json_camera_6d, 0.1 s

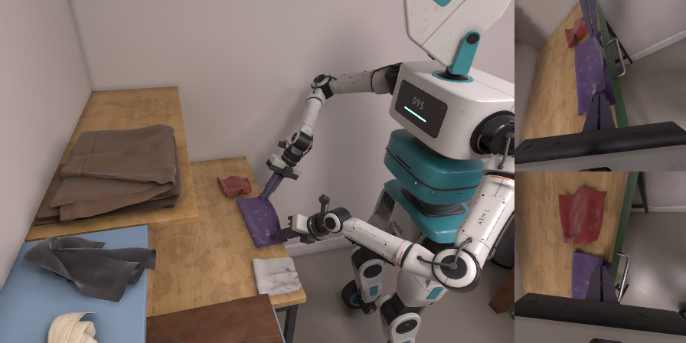R 29 95 1286, -51 79 33, 82 33 47, 2. L 75 217 1114, -57 32 76, 81 33 48, 2. Base. Camera 1575, 3 -83 -55
{"right": {"position": [0.029, 0.095, 1.286], "rotation": [-0.265, -0.514, 0.816, 0.817, 0.330, 0.473], "gripper": 0.002}, "left": {"position": [0.075, 0.217, 1.114], "rotation": [0.099, -0.888, 0.449, 0.814, 0.332, 0.477], "gripper": 0.002}, "base": [0.000, 0.000, 0.000]}

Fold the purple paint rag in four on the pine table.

{"right": {"position": [0.029, 0.095, 1.286], "rotation": [-0.265, -0.514, 0.816, 0.816, 0.331, 0.473], "gripper": 0.000}, "left": {"position": [0.080, 0.218, 1.115], "rotation": [0.098, -0.887, 0.451, 0.816, 0.331, 0.474], "gripper": 0.000}, "base": [0.000, 0.000, 0.000]}
